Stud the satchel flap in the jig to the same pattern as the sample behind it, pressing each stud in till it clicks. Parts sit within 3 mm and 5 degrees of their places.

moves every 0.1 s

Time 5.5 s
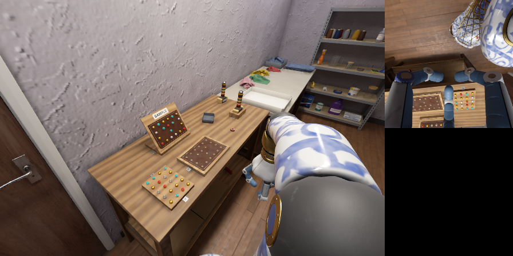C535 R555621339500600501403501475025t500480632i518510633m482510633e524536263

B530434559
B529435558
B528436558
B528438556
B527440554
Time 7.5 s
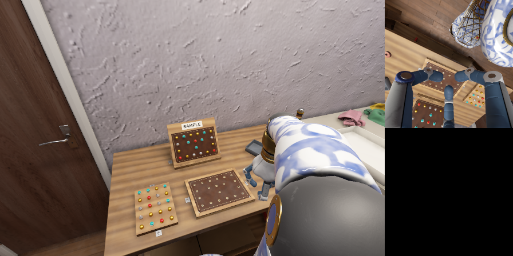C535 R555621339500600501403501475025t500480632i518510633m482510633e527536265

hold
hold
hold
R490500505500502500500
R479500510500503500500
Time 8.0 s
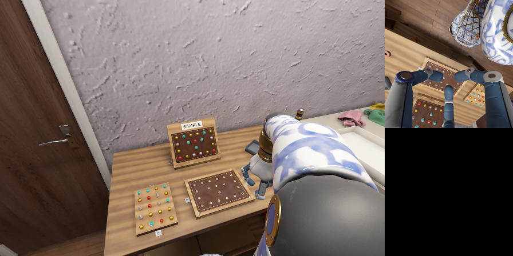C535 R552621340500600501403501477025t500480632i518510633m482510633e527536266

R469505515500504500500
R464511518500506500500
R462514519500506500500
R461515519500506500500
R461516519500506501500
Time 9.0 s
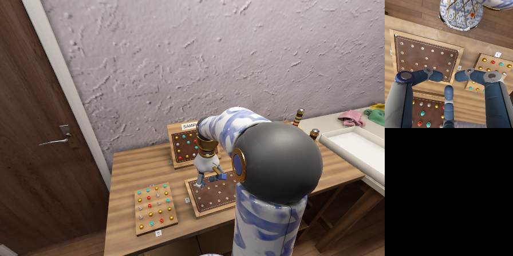C535 R512637360501600500400501497025t500480632i518510633m482510633e524538288

R461521519501506500500
R461521520501506500500
R462522520501506501500
R462524520501505501500
R461524519501505500500
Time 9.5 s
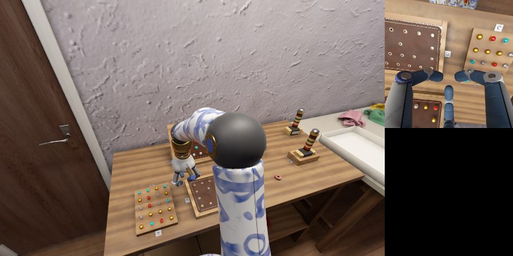C535 R488651371501600500400501509025t500480632i518510633m482510633e517544306

R461525520501506500500
R461527520501506501500
R463527519501506501500
R468526516501505501500
R476524513501504500500
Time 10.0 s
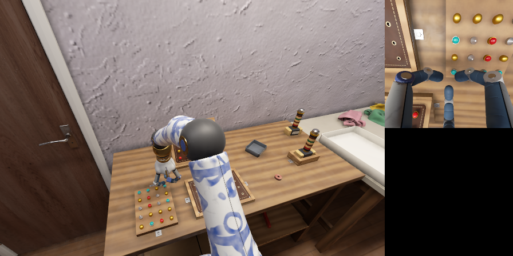C535 R468665380500600500402501520025t500480632i518510633m482510633e505557322

R487514508
hold
R501500500
R501500500500500501500
hold
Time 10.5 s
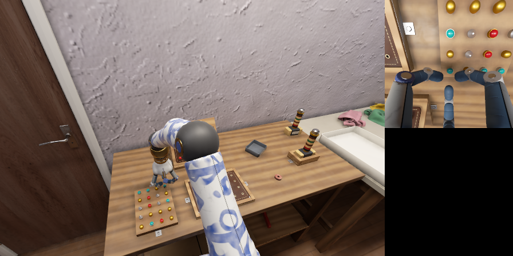C535 R466668381500600500402500521025t500480632i518510633m482510633e502560324

R501501500
R499509499
R498517499
R498517500
R499513500
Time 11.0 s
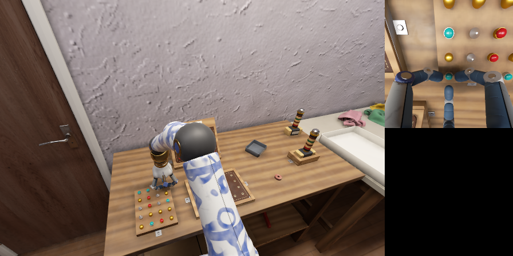C535 R465674381500600500402500521025t500480632i518510633m482510633e501563326

R500507500
hold
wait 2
R500500500
R500501500
R500502500
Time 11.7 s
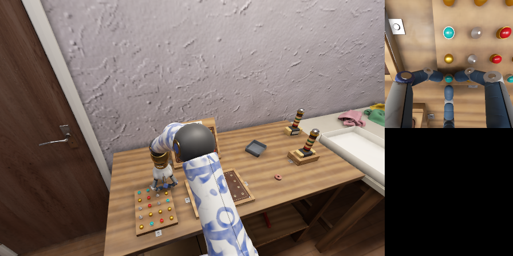C535 R465676381500600500402500521025t500480632i518510633m482510633e501564327

R500502500
R500502500
R500503500
R500503500
R500502500
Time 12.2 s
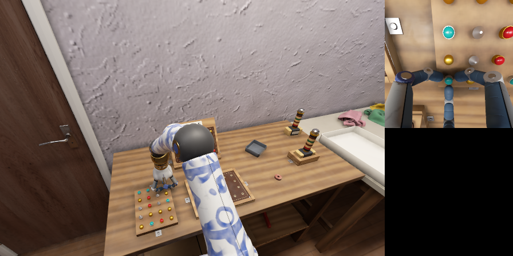C535 R465677381500600500402500521025t500480632i518510633m482510633e500564328

R500502500
R500500500
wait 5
R501500500t500501500i499499500
R501501500t500505500i496497500m504498500
hold
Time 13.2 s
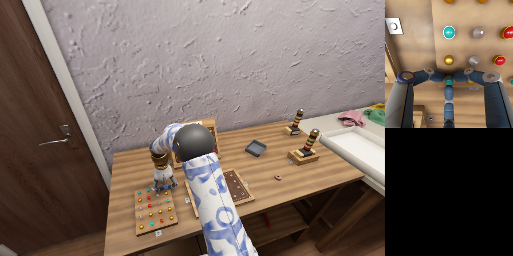C535 R465677381500600500402500521020t500483632i516509632m484509632e500564328

Rt500504500i496498500m504497500
Rt500504500i496498500m504497500
Ri496498500m504498500
Rt500499500i499500500m500500501
Rt500502498i495497497m505497497
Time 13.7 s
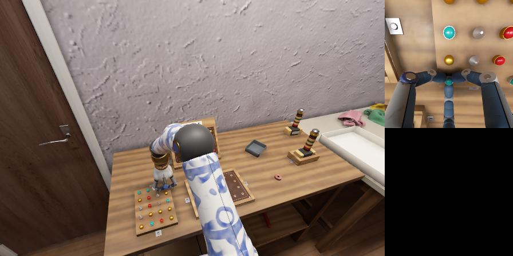C535 R465677381500600500402500521013t500485633i513507633m487507633e500564328

R500498500t500506495i490494493m509495493
R500494500t500510493i487493490m513493490
R500486500t500509494
R502480499t500508495i489494491m511494491
R512481498
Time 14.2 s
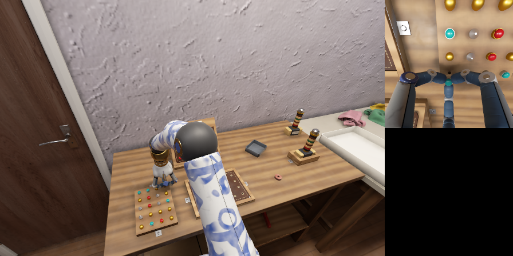C535 R466671381500600500402500521011t500486631i511506632m488507631e502562326

R525487497
R536492496
R544496495
R547498494
R547499494
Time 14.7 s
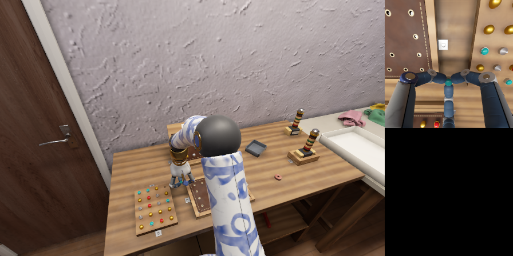C535 R485668379500600500402500521011t500486631i511506632m488507631e512554321

R547499494
R547500494
R547500494
R547501494
R547501494
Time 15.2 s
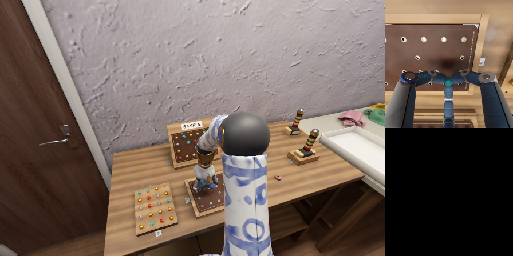C535 R512668376500600500402500521011t500486631i511506632m488507631e524550317

R546502494
R539503495
R529503496
R516501498
hold
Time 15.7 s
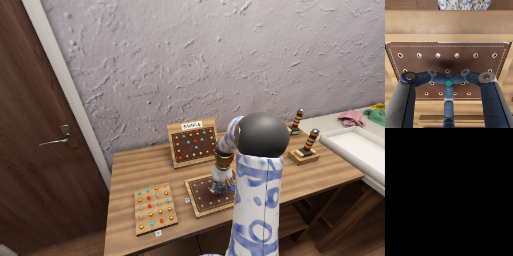C535 R530669374500600500402500521011t500486631i511506632m488507631e532549316

hold
hold
R501510500
R503518500
R502518500
